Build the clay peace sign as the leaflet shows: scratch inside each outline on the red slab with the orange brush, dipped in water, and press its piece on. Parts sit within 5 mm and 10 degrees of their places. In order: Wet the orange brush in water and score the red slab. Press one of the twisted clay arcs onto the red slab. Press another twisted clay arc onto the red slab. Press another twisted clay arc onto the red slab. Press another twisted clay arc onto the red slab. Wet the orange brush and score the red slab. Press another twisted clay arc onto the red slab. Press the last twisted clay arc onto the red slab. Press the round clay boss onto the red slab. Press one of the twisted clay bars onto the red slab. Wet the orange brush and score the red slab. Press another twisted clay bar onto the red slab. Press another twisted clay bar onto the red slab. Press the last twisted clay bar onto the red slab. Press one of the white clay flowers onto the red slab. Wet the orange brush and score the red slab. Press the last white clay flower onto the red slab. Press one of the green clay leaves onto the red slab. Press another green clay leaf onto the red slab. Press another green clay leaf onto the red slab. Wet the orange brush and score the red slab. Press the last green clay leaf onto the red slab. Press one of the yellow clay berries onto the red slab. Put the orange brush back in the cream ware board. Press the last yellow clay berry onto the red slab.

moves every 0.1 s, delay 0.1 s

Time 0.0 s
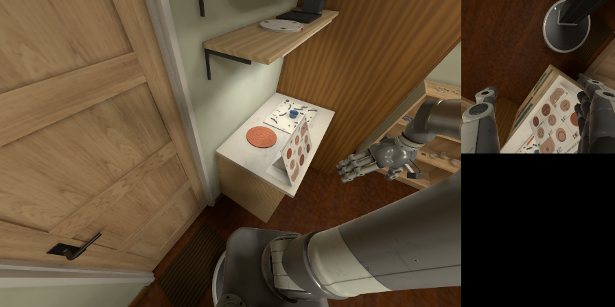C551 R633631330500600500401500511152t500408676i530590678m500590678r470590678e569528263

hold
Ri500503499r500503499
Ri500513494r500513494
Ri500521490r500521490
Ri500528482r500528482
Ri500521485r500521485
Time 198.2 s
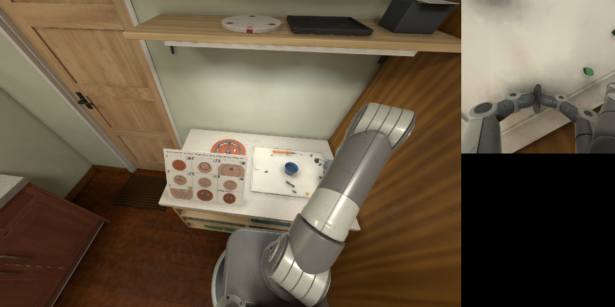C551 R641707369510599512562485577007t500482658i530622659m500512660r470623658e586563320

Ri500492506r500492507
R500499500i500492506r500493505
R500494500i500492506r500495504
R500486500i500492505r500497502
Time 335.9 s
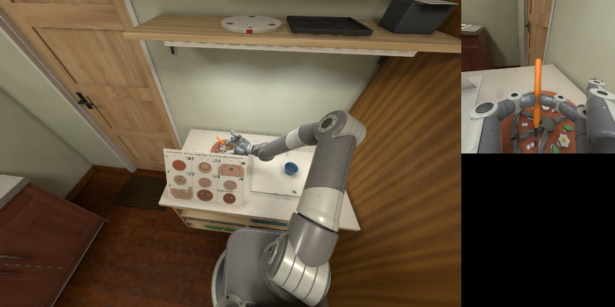C551 R492680417418532548549494587004t500484659i530603674m500512661r470594676e580578335

R508495504
R503498502500500501500
hold
hold
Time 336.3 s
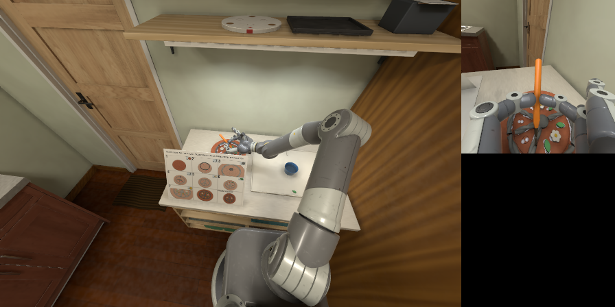C551 R495679418418531548549495587004t500484659i530603674m500512661r470594676e581578334

hold
R506500498500500499500
R514500496500501499500
R526499493499502498500
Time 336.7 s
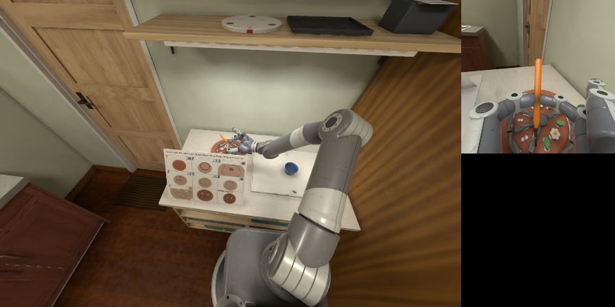C551 R498679417419532549550494587004t500484659i530603674m500512661r470594676e582577333

R537499489498502498500
R544498487499502498500
R548499486499503497500
R549499487498503497500
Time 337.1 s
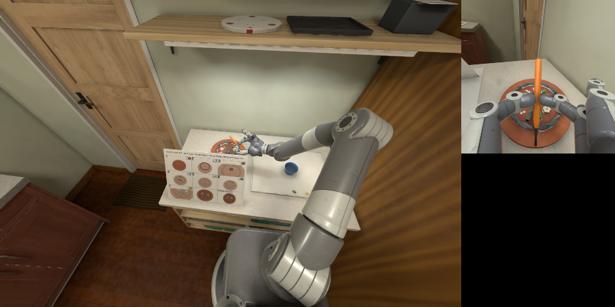C551 R516678412422536552553494584004t500484659i530603674m500512661r470594676e588571325

R549499486498503497500
R550499487498503497500
R550499486498502497500
R549498486498502497500
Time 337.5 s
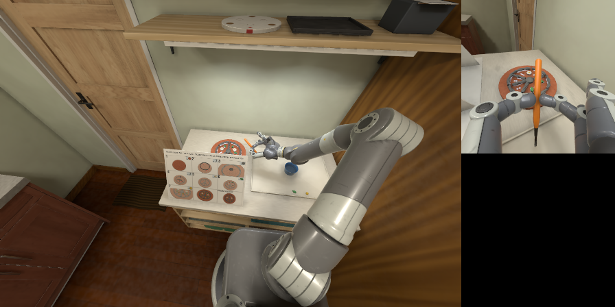C551 R538678406426541554557494582004t500484659i530603674m500512661r470594676e593565317

R549499487498503497500
R549499487498503497500
R550499487498503497500
R549499487498503497500
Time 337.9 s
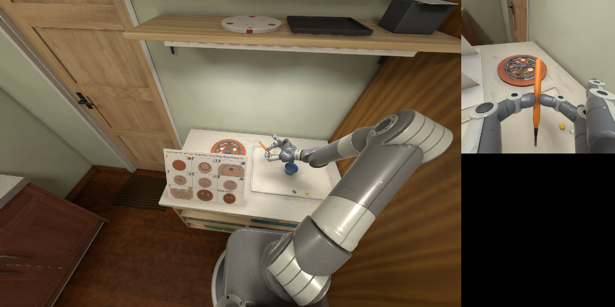C551 R561678400431546556561493579004t500484659i530603674m500512661r470594676e597562309

R546500487498502498500
R539508488499502498500
R530518490499501498500
R519525493
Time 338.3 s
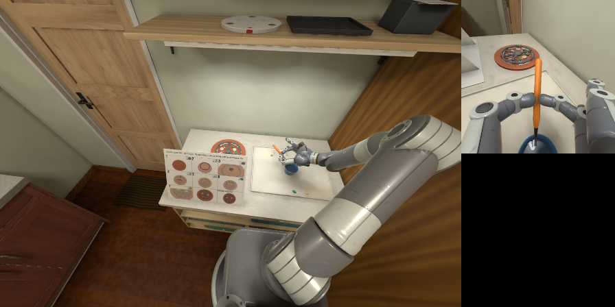C551 R578681394434549557563493578004t500484659i530603674m500512661r470594676e602564306

R512529494
R508524495500501500500
R505516497
R502507499
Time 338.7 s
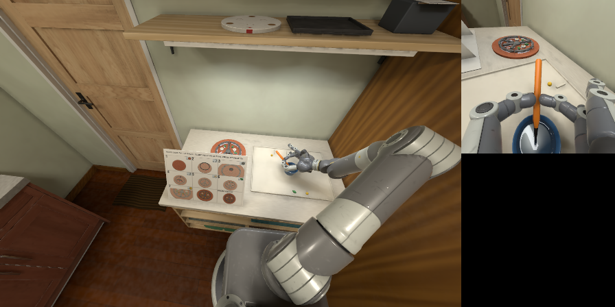C551 R582691392435549557563493577004t500484659i530603674m500512661r470594676e607572307

R500501500
R498494501
R495487502
R492477504
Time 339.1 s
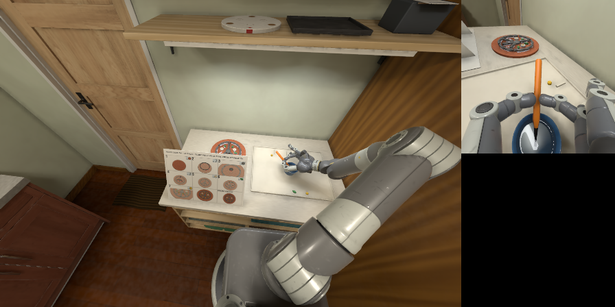C551 R581689392435549558563493577004t500484659i530603674m500512661r470594676e606570307

R487469507
R479473508500499501500
R470482509501498501500
R460492511502497502500
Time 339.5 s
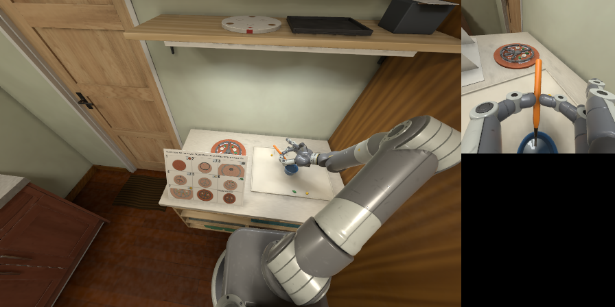C551 R572678396434549557562493578004t500484659i530603674m500512661r470594676e600561306

R454499512502497503500
R451503511502497503500
R450503511502497503500
R450502511502497503500
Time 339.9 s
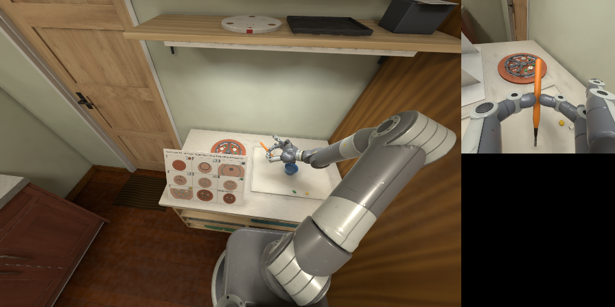C551 R551679401429544555559493581004t500484659i530603674m500512661r470594676e596564312

R451502511502497503500
R451503511501498503500
R451502511502498503500
R451502511502497502500
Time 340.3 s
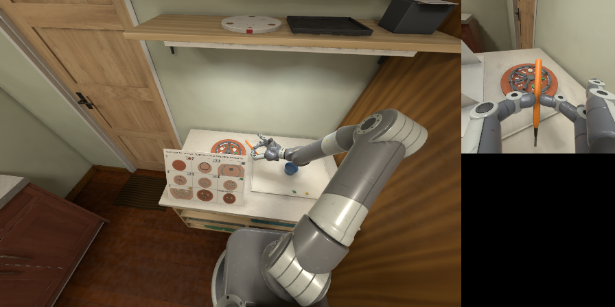C551 R529680406425539553555494583004t500484659i530603674m500512661r470594676e593568320

R451503511502497502500
R450503511502497503500
R451503511501498503500
R452502511501498503500
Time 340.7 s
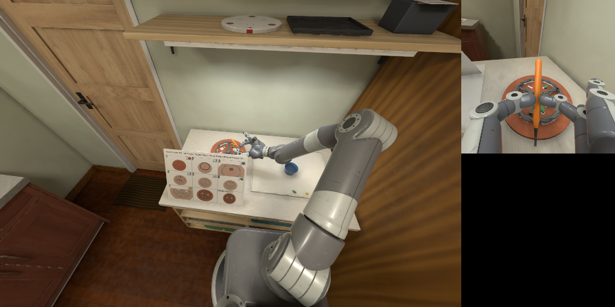C551 R507681411421535550551494586004t500484659i530603674m500512661r470594676e587574329

R455503510501498503500
R464507508501498502500
R476512506501499501500
R488516503
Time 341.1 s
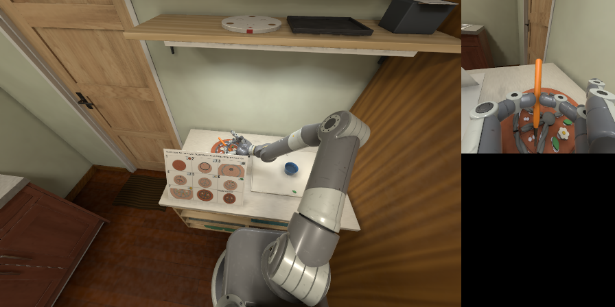C551 R491684415418532548549495587004t500484659i530603674m500512661r470594676e581582336

R496517500
R500515499
R501511500
R501506500
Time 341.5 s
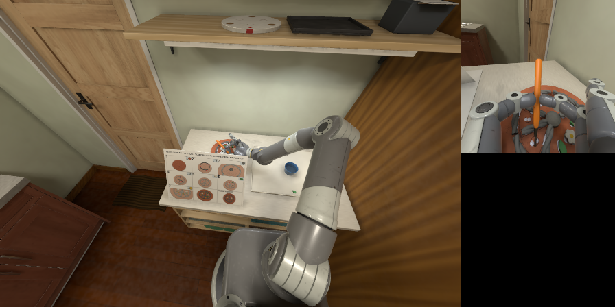C551 R489691415418531548549495587004t500484659i530603674m500512661r470594676e581587339

R500502500
R497500500
R494500500
R492500500
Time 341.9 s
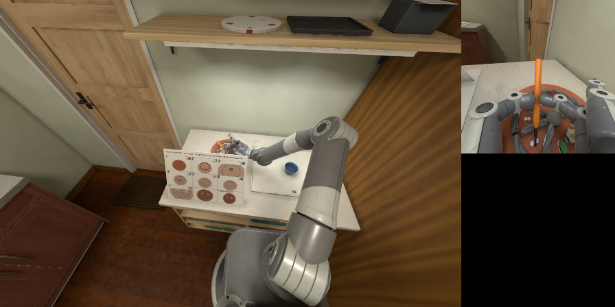C551 R488691416418531548549494587004t500484659i530603674m500512661r470594676e581588339

R491500500
R492500501
R493500501
R495500500
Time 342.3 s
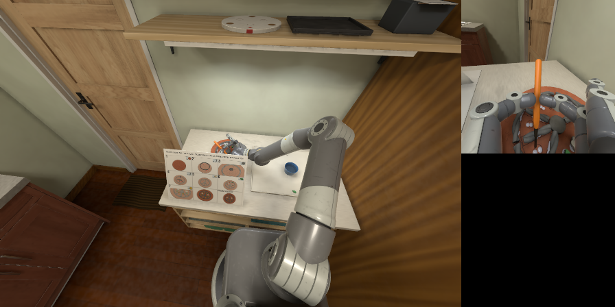C551 R485691416418532548549494587004t500484659i530603674m500512661r470594676e579588340

R498499500
R500495500
R502491500
R506484500
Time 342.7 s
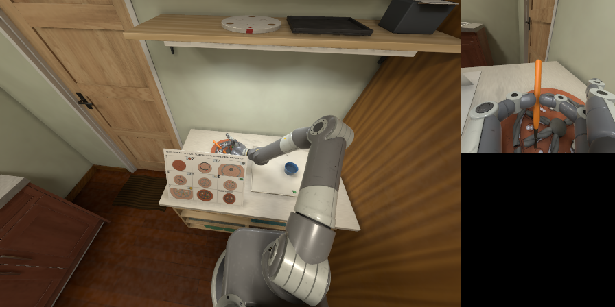C551 R485689416418532548549495587004t500484659i530603674m500512661r470594676e579587340

R511479501
R517480504
R521484505
R518489505
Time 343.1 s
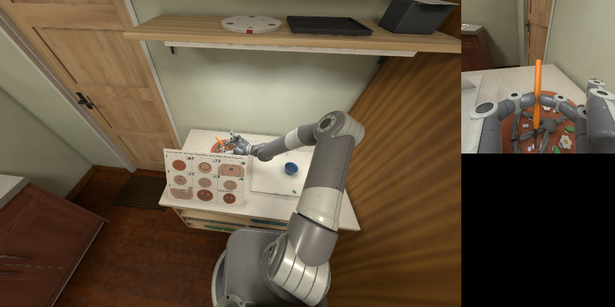C551 R491681417418532548549494587004t500484659i530603674m500512661r470594676e580579335

R512494503
hold
R501499501
hold
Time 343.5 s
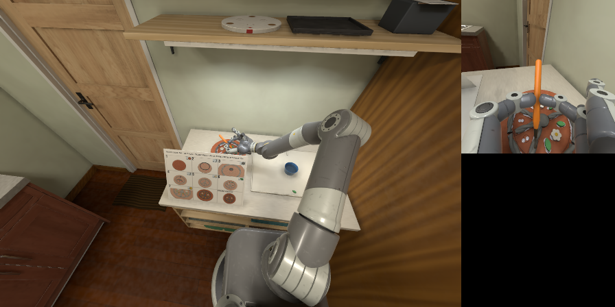C551 R495679418418532548549495587004t500484659i530603674m500512661r470594676e581578334

Rt500512492m500481488
hold
hold
R506500500499499498500
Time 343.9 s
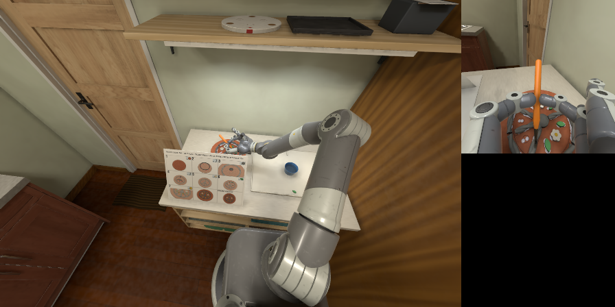C551 R495679418418532548549495587004t500484659i530603674m500512661r470594676e581578334

R514499500498498496500
R526498501497497492500
R536498502496496487500
R547498503495495483500
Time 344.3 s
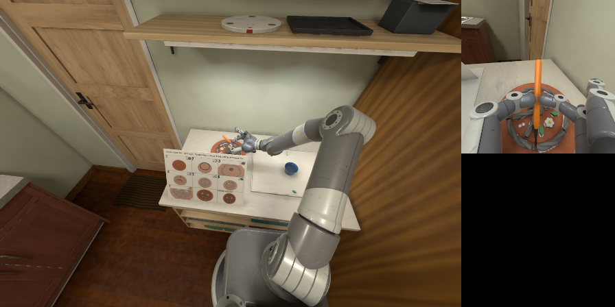C551 R505679418421543543545493589004t500484659i530603674m500512661r470594676e578571331

R554498503494495480500
R556499503493495480500
R556500503493494480500
R557503503494494481500
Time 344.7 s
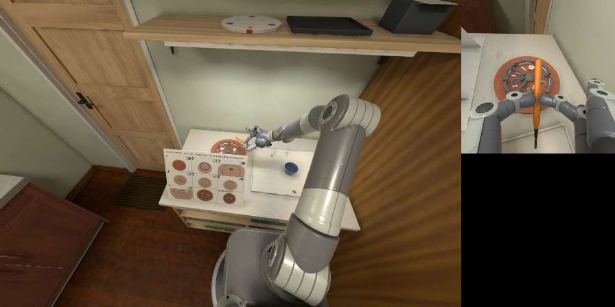C551 R530679419434568532535490593004t500484659i530603674m500512661r470594676e570561328

R557507503495495482500
R556510503496496483500
R554514503496496485500
R553518502497497487500
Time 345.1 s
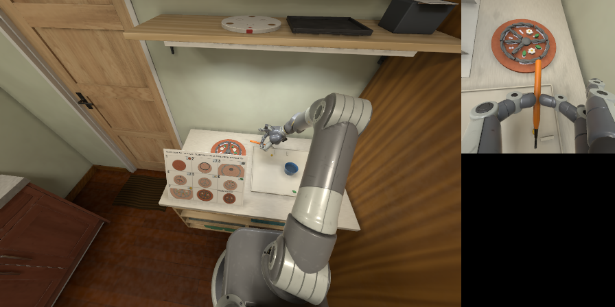C551 R555684420451584523526489596004t500484659i530603674m500512661r470594676e568563331

R553521502497497488500
R553521502498497489500
R552521502498497489500
R548521502498498490500
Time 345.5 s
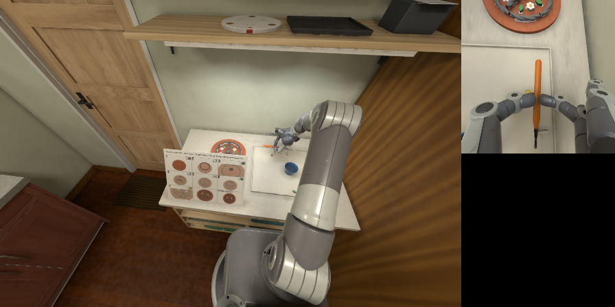C551 R578693420464592518519489597004t500484659i530603674m500512661r470594676e571571335

R541521502499498491500
R526523501499499494500
R511524500500500497500
R503520500
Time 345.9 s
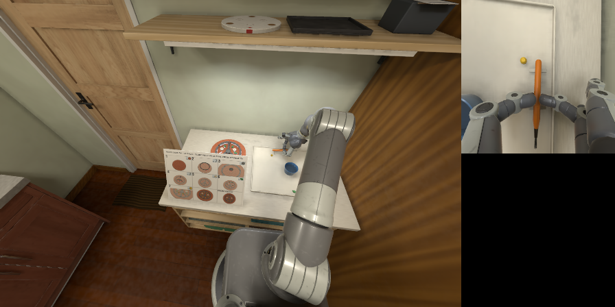C551 R591703421471595515517489598004t500484659i530603674m500512661r470594676e574580338

R500514500t500510494i500504497m500485491
R499507500500500499500t500503498i500502499m500495497
Rt500499500i500501500m500501500
Rt500497500m500502500
